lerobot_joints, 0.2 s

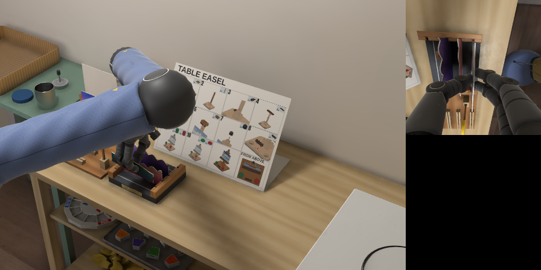R joints -27 114 17 119 -65 16 -26, 583 -532 109, 1 9 -100, -92 39 2, 0, tips 0 -10 176, 15 9 178, -15 10 178. Torso joints 605. Base. Camera -790 -1045 1269, 79 17 -59, 21 -98 0
{"j1.pos": -27.0, "j2.pos": 113.6, "j3.pos": 17.3, "j4.pos": 118.9, "j5.pos": -65.4, "j6.pos": 16.0, "j7.pos": -26.0, "grip.pos": 0, "thumb_x.pos": 0.0, "thumb_y.pos": -10.4, "thumb_z.pos": 176.1, "index_x.pos": 15.2, "index_y.pos": 9.4, "index_z.pos": 178.0, "middle_x.pos": -15.2, "middle_y.pos": 10.2, "middle_z.pos": 177.6, "t1.pos": 605.2, "forward.pos": 0.0, "left.pos": 0.0, "turn_left.pos": 0.0}

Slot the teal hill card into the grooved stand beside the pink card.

{"j1.pos": -27.0, "j2.pos": 112.9, "j3.pos": 16.5, "j4.pos": 119.0, "j5.pos": -65.1, "j6.pos": 14.4, "j7.pos": -26.3, "grip.pos": 0, "thumb_x.pos": 0.0, "thumb_y.pos": -4.4, "thumb_z.pos": 173.3, "index_x.pos": 15.2, "index_y.pos": 3.7, "index_z.pos": 176.0, "middle_x.pos": -15.2, "middle_y.pos": 5.6, "middle_z.pos": 175.3, "t1.pos": 605.2, "forward.pos": 0.1, "left.pos": 0.0, "turn_left.pos": 0.0}
